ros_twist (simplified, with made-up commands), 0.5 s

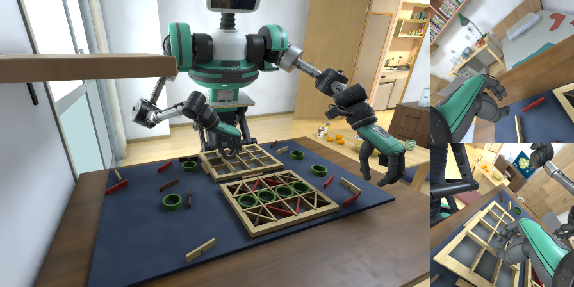R 380 -86 56, 1 9 -100, -20 98 8, 12, tips 15 33 124, 24 61 125, 6 60 126, -10 40 66, -22 40 58. L 658 224 83, 8 2 -100, -95 -30 -8, 19, tips 15 -30 124, 23 -63 125, 6 -64 125, -10 -40 66, -21 -39 59. Base. Camera 1014 -281 384, -89 21 -40, 23 97 -1

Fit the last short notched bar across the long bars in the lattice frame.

right_twist: {linear: {x: 0.002, y: -0.005, z: -0.026}, angular: {x: 0.00, y: 0.00, z: 0.00}}
right_gripper: {position: 0.013}
right_thumb: {thumb_x: 0.000, thumb_y: 0.000, thumb_z: 0.000}
right_index: {index_x: 0.000, index_y: 0.000, index_z: 0.000}
right_middle: {middle_x: 0.000, middle_y: 0.000, middle_z: 0.000}
right_ring: {ring_x: 0.000, ring_y: 0.000, ring_z: 0.000}
right_little: {little_x: 0.000, little_y: 0.000, little_z: 0.000}
left_twist: {linear: {x: 0.000, y: 0.000, z: 0.000}, angular: {x: 0.00, y: 0.00, z: 0.00}}
left_gripper: {position: 0.019}
left_thumb: {thumb_x: 0.000, thumb_y: 0.000, thumb_z: 0.000}
left_index: {index_x: 0.000, index_y: 0.000, index_z: 0.000}
left_middle: {middle_x: 0.000, middle_y: 0.000, middle_z: 0.000}
left_ring: {ring_x: 0.000, ring_y: 0.000, ring_z: 0.000}
left_little: {little_x: 0.000, little_y: 0.000, little_z: 0.000}
cmd_vel: {linear: {x: 0.000, y: 0.000}, angular: {z: 0.000}}
